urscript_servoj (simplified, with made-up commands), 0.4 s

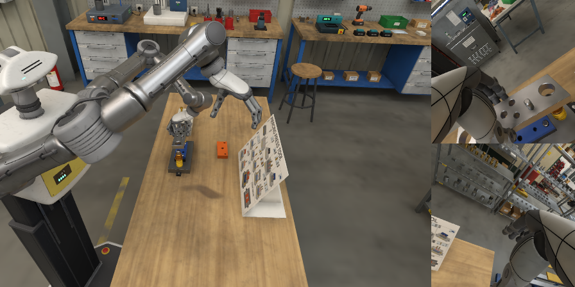R joints 121 23 -68 50 -100 92 -127, 659 130 573, 0 0 -100, 100 0 0, 104, tips 9 -10 133, 25 112 135, 7 113 135, -11 113 131. L joints 23 100 -37 123 118 -97 -133, 325 507 163, 0 0 -100, 97 26 0, 50, tips 13 -17 134, 26 -83 135, 7 -83 135, -11 -47 60. Torso joints 832. Base. Camera 786 -555 1031, -20 75 -63, 96 28 3
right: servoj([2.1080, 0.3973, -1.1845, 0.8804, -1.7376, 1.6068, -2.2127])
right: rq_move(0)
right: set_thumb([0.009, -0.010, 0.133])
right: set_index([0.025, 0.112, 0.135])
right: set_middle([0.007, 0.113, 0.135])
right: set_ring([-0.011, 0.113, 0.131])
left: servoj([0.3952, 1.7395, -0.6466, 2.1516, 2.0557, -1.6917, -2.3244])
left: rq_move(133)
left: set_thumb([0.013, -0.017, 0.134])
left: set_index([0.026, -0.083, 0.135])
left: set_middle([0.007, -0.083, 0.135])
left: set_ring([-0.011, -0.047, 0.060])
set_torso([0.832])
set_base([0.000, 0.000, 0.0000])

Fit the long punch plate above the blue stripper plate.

right: servoj([2.1068, 0.3999, -1.1844, 0.8849, -1.7375, 1.6065, -2.2107])
left: servoj([0.4156, 1.7050, -0.6543, 2.1495, 2.0425, -1.7393, -2.2673])
left: rq_move(169)
left: set_thumb([0.015, -0.061, 0.120])
left: set_index([0.024, -0.060, 0.130])
left: set_middle([0.006, -0.062, 0.128])
left: set_ring([-0.011, -0.046, 0.060])
set_base([0.000, 0.000, -0.0005])
